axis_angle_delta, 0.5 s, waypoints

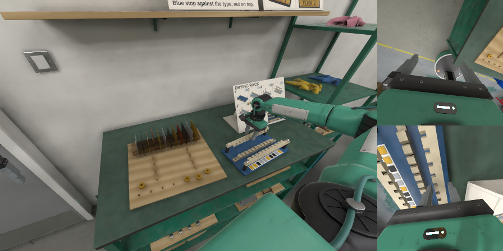R 460 -658 73, 0 0 -100, 100 -6 0, 40. L 553 287 264, 0 0 -100, 0 -100 0, 110. Base. Head -32 38. Camera 128 -47 622, 67 -41 -62, -53 -85 0

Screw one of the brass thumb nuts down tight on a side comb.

right position: -0.7 6.4 5.1; rotation: 0.01 -0.01 1.00 8.2; gripper: 4.3
left position: 0.0 0.0 0.0; rotation: -0.68 -0.74 0.02 0.1
base: 0.0 0.0 0.0
